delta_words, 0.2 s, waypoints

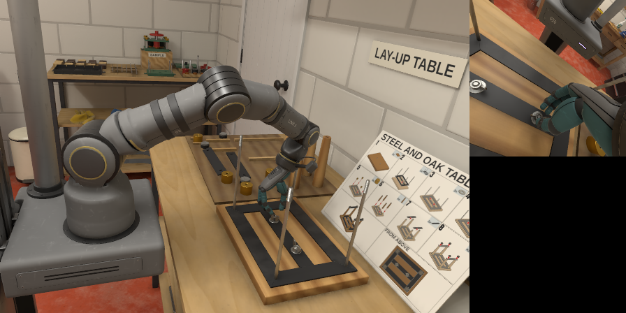R 154 500 819, 28 96 -6, -96 27 -10, 16, tips 12 25 104, 20 54 106, 5 54 105. Base. Camera 571, 4 40 92, 100 -9 0

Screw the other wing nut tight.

R left 1 down 16 away 1 cw 7 open 1t500500500i500500500m500500500 B500500500
